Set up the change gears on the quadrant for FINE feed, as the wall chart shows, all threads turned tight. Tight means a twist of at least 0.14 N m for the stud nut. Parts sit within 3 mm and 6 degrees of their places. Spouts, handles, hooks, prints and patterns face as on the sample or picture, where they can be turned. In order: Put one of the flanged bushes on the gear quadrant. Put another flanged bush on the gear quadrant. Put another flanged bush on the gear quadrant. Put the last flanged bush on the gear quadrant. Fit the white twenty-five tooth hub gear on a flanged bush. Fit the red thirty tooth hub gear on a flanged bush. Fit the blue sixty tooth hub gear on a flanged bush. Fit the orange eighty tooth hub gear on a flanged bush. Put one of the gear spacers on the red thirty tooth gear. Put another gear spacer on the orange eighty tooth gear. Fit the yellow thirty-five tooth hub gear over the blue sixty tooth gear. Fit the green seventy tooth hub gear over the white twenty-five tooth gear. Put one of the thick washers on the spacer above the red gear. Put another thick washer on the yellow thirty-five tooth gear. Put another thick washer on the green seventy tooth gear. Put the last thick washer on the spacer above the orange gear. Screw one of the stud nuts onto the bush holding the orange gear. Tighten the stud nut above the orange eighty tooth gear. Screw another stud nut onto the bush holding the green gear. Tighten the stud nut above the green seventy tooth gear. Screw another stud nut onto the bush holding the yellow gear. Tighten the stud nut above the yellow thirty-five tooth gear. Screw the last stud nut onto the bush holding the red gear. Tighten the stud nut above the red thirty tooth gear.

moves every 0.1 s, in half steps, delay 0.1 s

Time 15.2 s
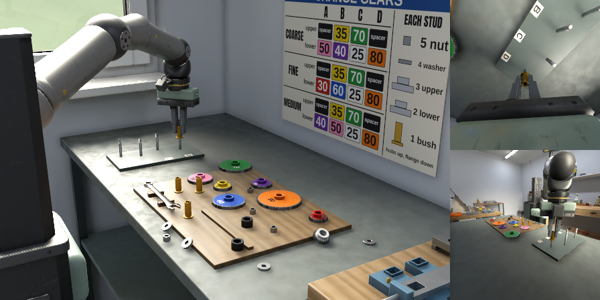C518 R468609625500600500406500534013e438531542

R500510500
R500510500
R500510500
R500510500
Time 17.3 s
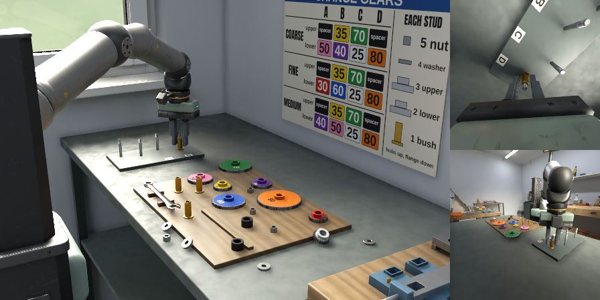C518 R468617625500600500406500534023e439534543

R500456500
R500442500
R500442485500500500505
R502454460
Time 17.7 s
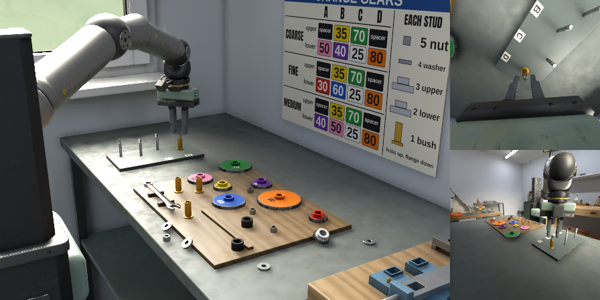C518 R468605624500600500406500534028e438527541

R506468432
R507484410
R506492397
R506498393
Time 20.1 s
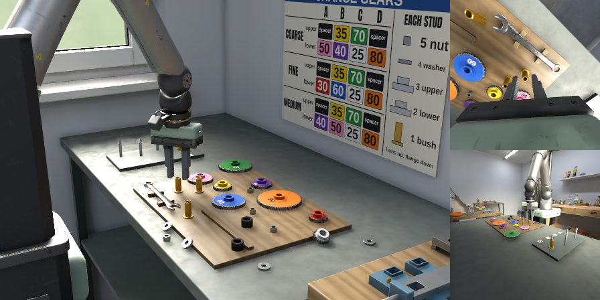C518 R473615546499600500406499534028e441485500

R500522500
R500510500
hold
hold
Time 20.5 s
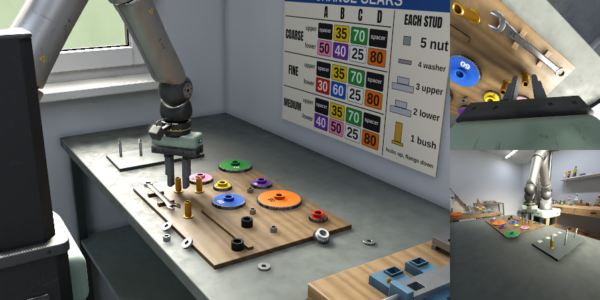C518 R473618546499600500406499534028e442487502

R500500500500500500472
hold
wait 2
R500498500
R500484500
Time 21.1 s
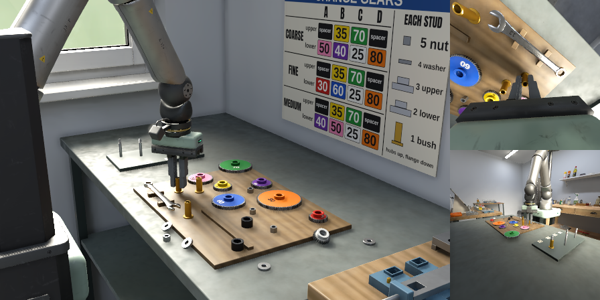C518 R473618546499600500406499534013e442487502

R498466501
R499446503
R497436508
R491440530
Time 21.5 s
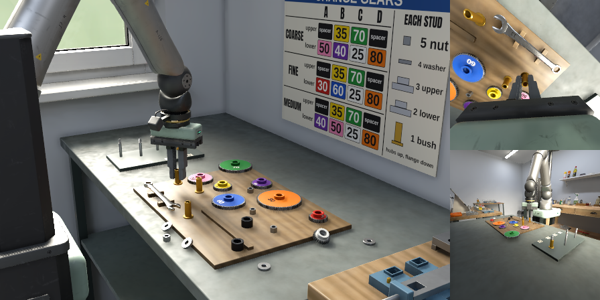C518 R473609547500600500406499534013e437482497

R485454556
R479470583
R474484596e500522541
R472496601e504530550
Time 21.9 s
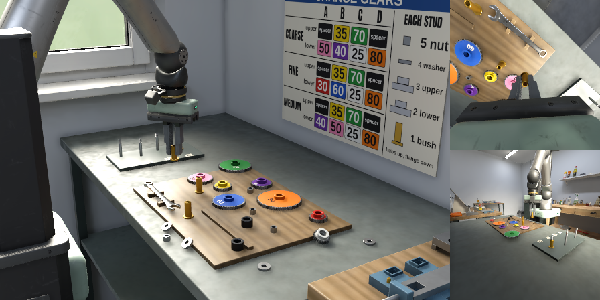C518 R469599561499600500406499534013e435484502

R471500601e500534556
R472500601e497536558
R472500601e497542558
R472502603e495546561
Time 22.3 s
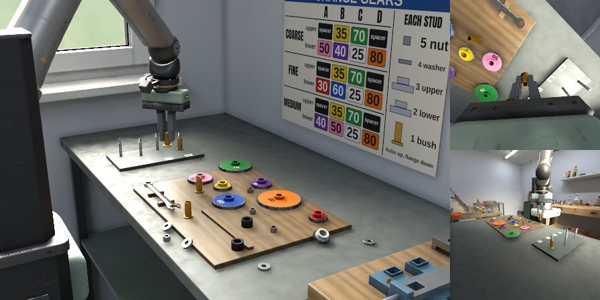C518 R463599584499600500406499534013e434492515

R472502601e494550561
R472502601e492556562
R472502601e489564561
R474504596e490570559
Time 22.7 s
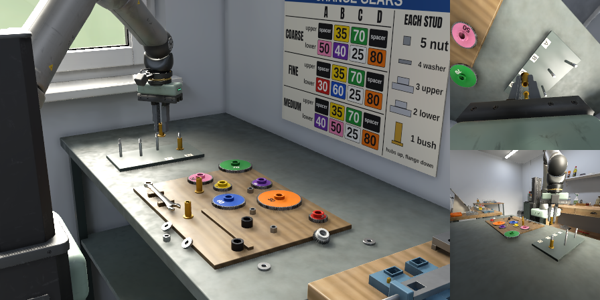C518 R456599606499600500406499534013e433505530

R477508584
R483510562
R490510537
R496506517
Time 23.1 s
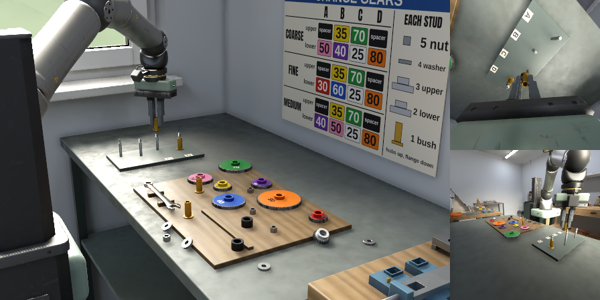C518 R451601623499600500406499534013e431518539

hold
hold
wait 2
R500500500
R501504502
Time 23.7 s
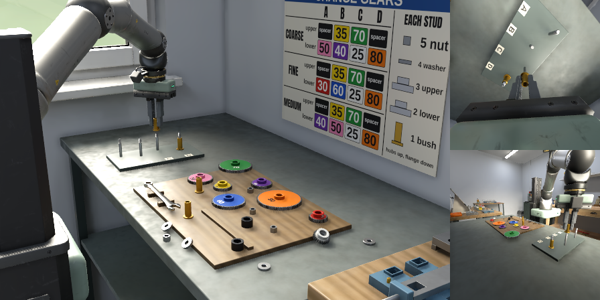C518 R451602624499600500406499534013e431519539

R501510502
R500512500
R500510500
R500510500
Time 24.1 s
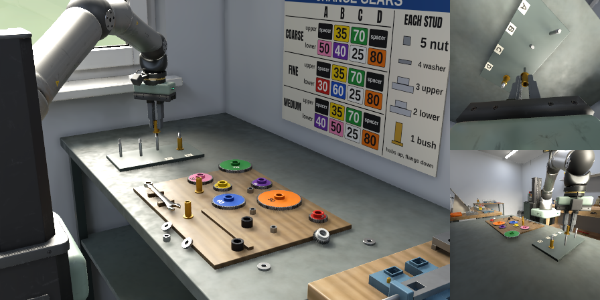C518 R451604624499600500406499534013e431520540

R500512500
R500510500
R500510500
R500510500
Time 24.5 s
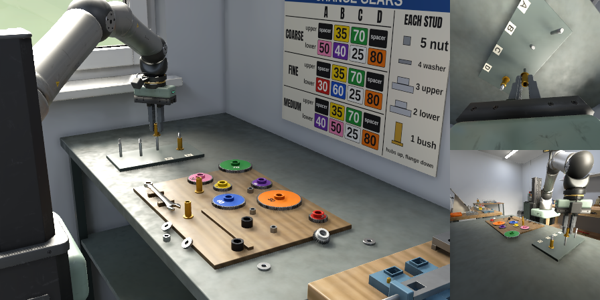C518 R451607624499600500406499534013e431521540

R500512500
R500512500
R500512500
R500510500
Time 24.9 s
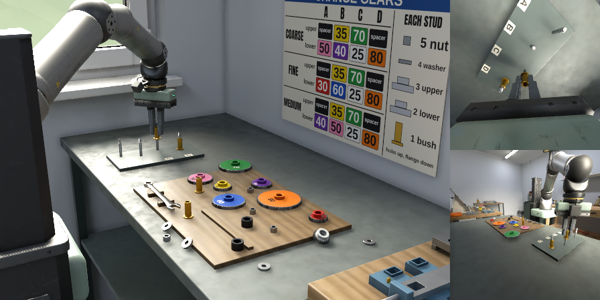C518 R451609624499600500406499534013e431522541

R500510500
R500512500
R500512500
R500510500
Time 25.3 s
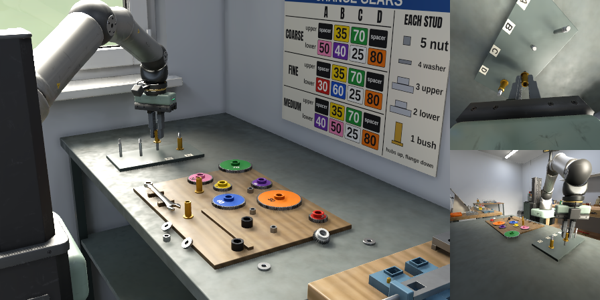C518 R451612624499600500406499534013e431523541

R500510500
R500510500
R500510500
R500512500
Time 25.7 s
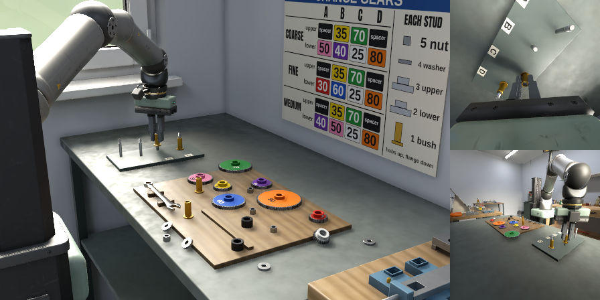C518 R451614624499600500406499534013e432524542

R500512500
R500512500
R500510500
R500508500
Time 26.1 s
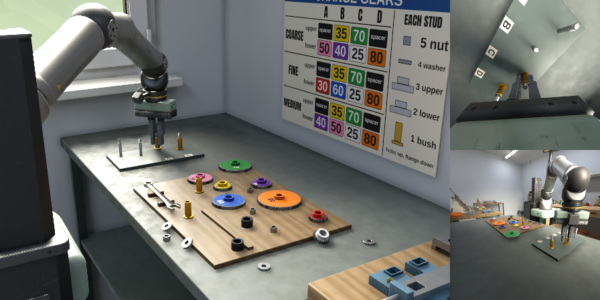C518 R451617624499600500406499534013e432525542

R500504500
hold
hold
R500500500499500498510
hold
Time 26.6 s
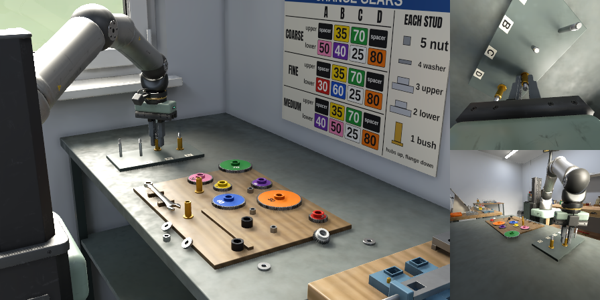C518 R451617624500600500406499534014e431525542

hold
R500500500
R500494500
R500478500
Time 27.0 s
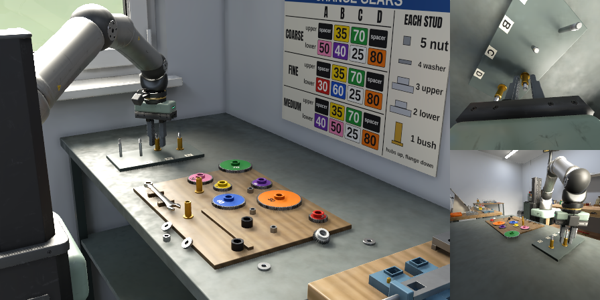C518 R451617624500600500406500534023e431525542

R500460500
R500446500
R503442492500500500505
R511450474
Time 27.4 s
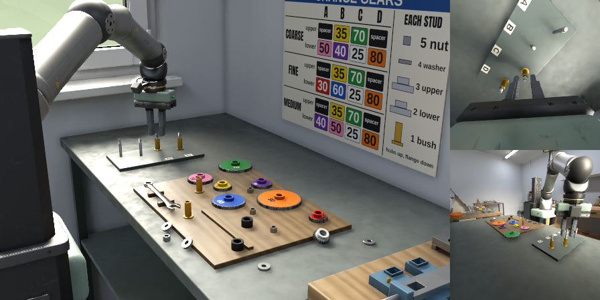C518 R452606623500600500406500534024e431519540

R522466449
R532482428
R538490412
R542496404
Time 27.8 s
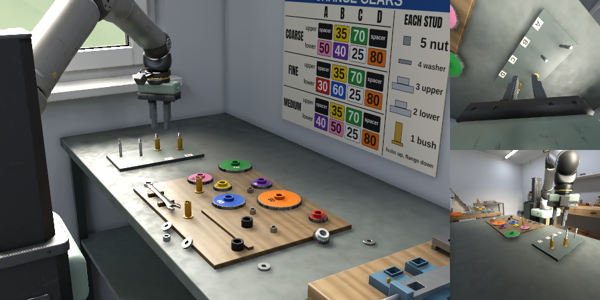C518 R458601609500600500406500534028e433506530

R542500404
R542500406e522452440
R541500407
R541500407
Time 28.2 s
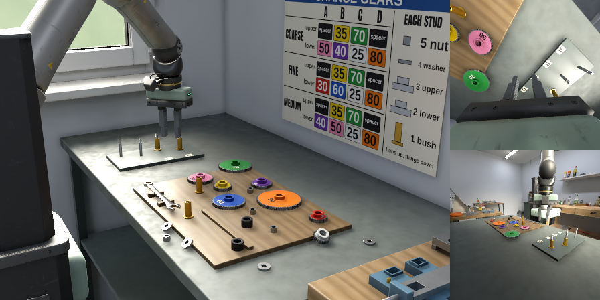C518 R467601587500600500406500534028e437494516

R541500407
R542500404
R540504405
R541506407
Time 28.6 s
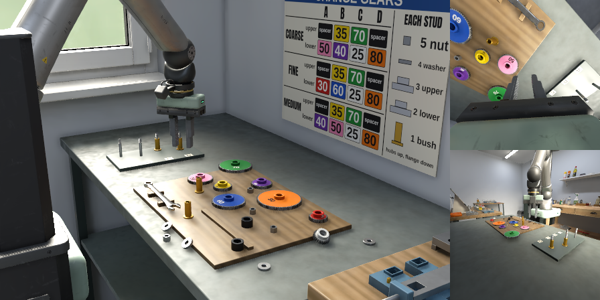C518 R476601566500600500406500534028e439487505

R540510411
R536516417
R527522436
R518522460
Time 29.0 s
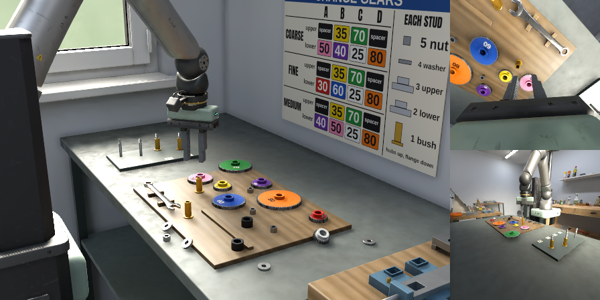C518 R484605548500600500406500534028e442484497

R509518481
R504510494
hold
hold
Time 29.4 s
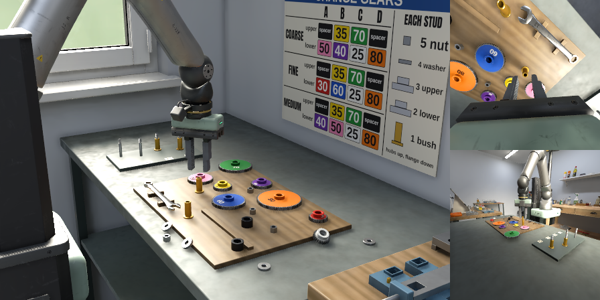C518 R485607546500600500406500534028e443485497

R498518501
R498536501
R500542500
R500538500
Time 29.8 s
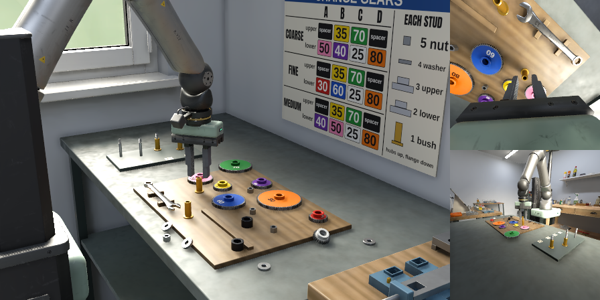C518 R485613546500600500406500534028e446487500

R500528500
R500516500
R500506500
hold
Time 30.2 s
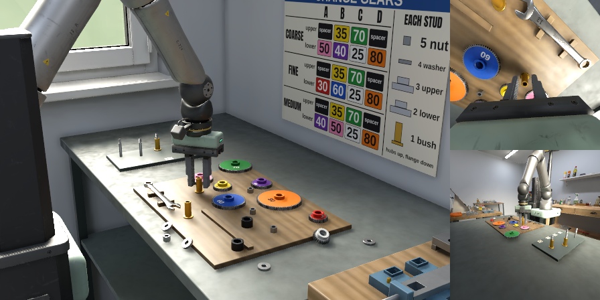C518 R485618546500600500406500534028e448489502

R500500500500500500472
R500500500
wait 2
R500498500
R500482500
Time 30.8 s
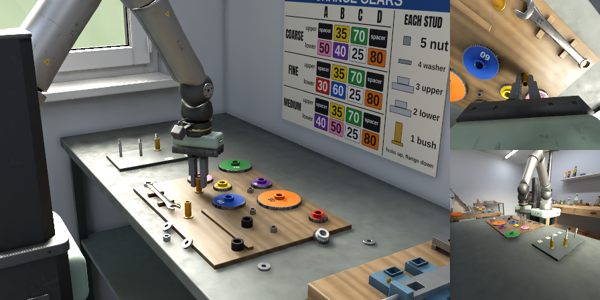C518 R485618546500600500406500534013e448489502

R499464503
R492444512
R483432527
R466438552
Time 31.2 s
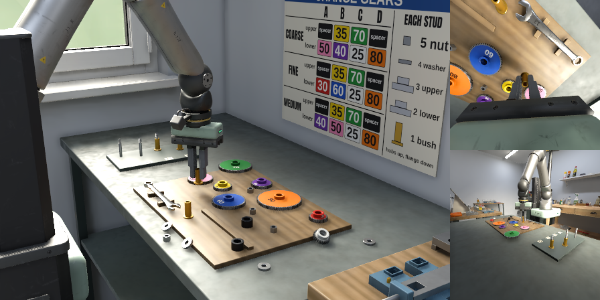C518 R484608548500600500406500534013e442485498

R449456574e475494513
R439476587
R438488589
R438496594
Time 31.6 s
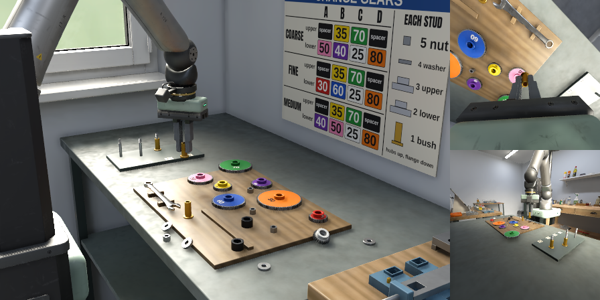C518 R473600564500600500406500534013e437485504

R439500591
R439500591
R439500591
R439502591
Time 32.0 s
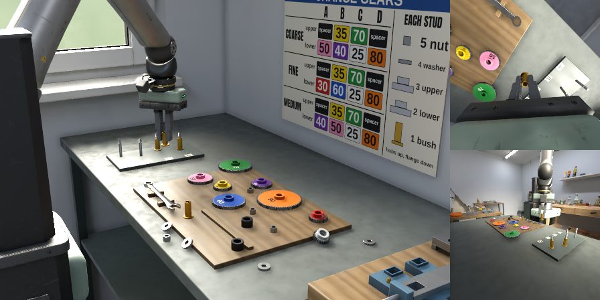C518 R459599585500600499406500534013e432491516

R439504591
R440506589
R447508579
R463510555
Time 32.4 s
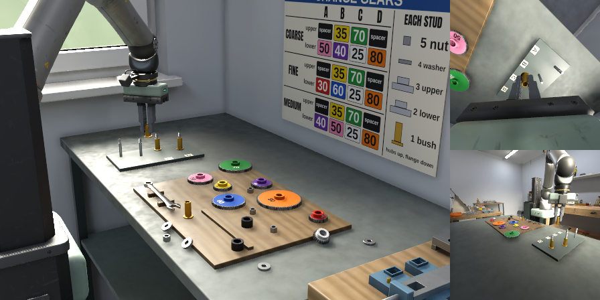C518 R446600605500600499406500534013e427501528

R477510534
R489506515
hold
hold
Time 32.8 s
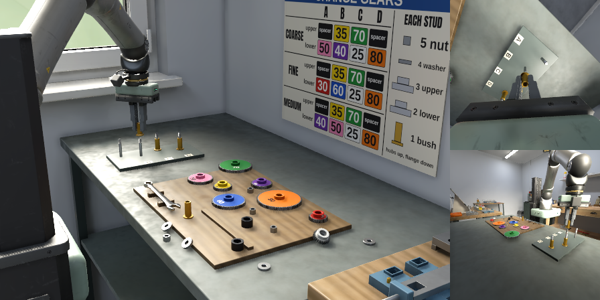C518 R441602611500600500406500534013e426504531

hold
R500500500
R500502500
R500506500
R500508500
R500510500
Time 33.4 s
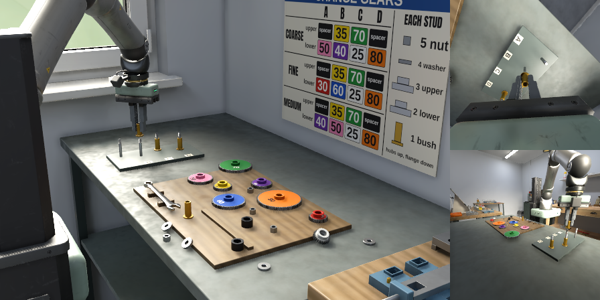C518 R441603611500600500406500534013e426504531

R500510500
R500512500
R500510500
R500510500
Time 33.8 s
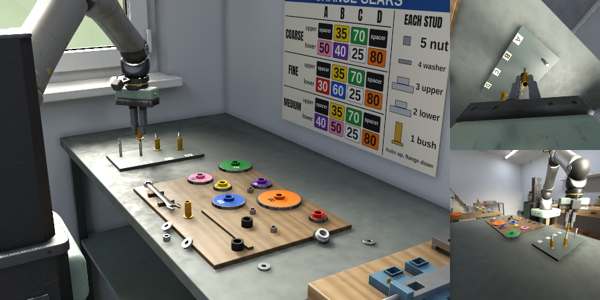C518 R441605611500600500406500534013e426505532

R500512500
R500512500
R500510500
R500510500
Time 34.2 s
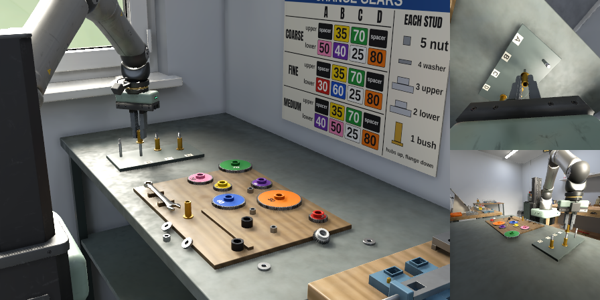C518 R441608611500600500406500534013e426506533

R500512500
R500512500
R500510500
R500510500
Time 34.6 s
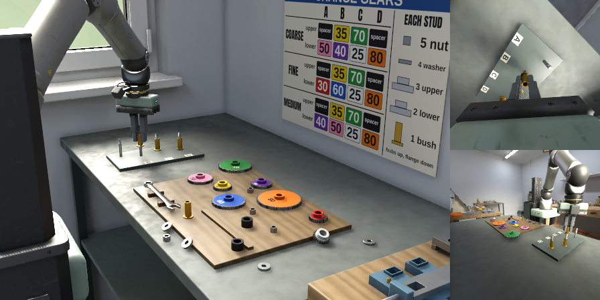C518 R441610611500600500406500534013e426508534

R500510500
R500510500
R500512500
R500512500
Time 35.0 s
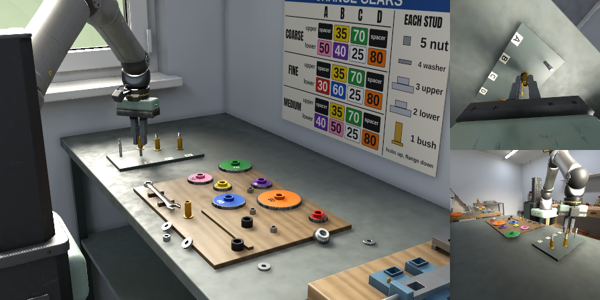C518 R441612611500600500406500534013e426509534

R500510500
R500510500
R500512500
R500512500
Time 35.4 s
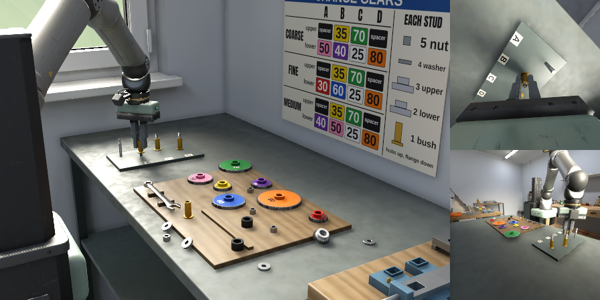C518 R441615611500600500406500534013e426510535

R500510500e509506501
R500508500
hold
hold
